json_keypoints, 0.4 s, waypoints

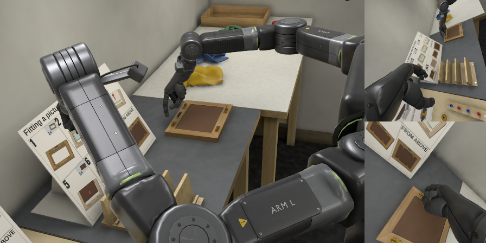R 587 -286 83, -34 -4 -94, 93 12 -34, 0, tips 33 78 95, 29 110 122, 5 40 65, -10 38 59, -22 38 55. L 495 281 323, 0 0 -100, -66 75 0, 59, tips 15 -10 125, 24 -84 126, 7 -84 126, -10 -41 66, -21 -39 59. Base. Camera 40 801 754, 39 -77 -51, -90 -42 -6
{"right": {"points": [627.5, -281.4, 195.5, 577.6, -287.4, 86.1, 596.2, -285.1, 79.3], "thumb": [33.1, 78.4, 94.7], "index": [28.9, 110.1, 121.5], "middle": [5.3, 40.2, 64.5], "ring": [-10.0, 37.7, 58.7], "little": [-22.3, 37.5, 54.7]}, "left": {"points": [495.4, 281.7, 443.2, 469.2, 311.2, 323.1, 521.3, 251.3, 323.2], "thumb": [14.8, -9.7, 124.8], "index": [23.8, -84.0, 125.8], "middle": [6.8, -84.2, 125.5], "ring": [-9.9, -40.7, 66.0], "little": [-21.1, -39.2, 59.3]}, "base": [0.0, 0.0, 0.000]}

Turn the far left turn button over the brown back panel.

{"right": {"points": [618.6, -282.0, 166.1, 568.6, -288.1, 56.8, 587.2, -285.8, 49.9], "thumb": [33.0, 77.7, 93.9], "index": [28.9, 110.0, 121.6], "middle": [5.2, 40.2, 64.3], "ring": [-10.0, 37.7, 58.3], "little": [-21.3, 37.5, 54.4]}, "left": {"points": [495.4, 281.6, 443.2, 469.0, 311.2, 323.1, 521.3, 251.1, 323.2], "thumb": [15.4, -10.1, 124.7], "index": [23.8, -83.5, 125.8], "middle": [6.7, -83.7, 125.6], "ring": [-10.0, -40.7, 66.1], "little": [-21.6, -39.2, 58.6]}, "base": [0.1, -0.1, 0.000]}
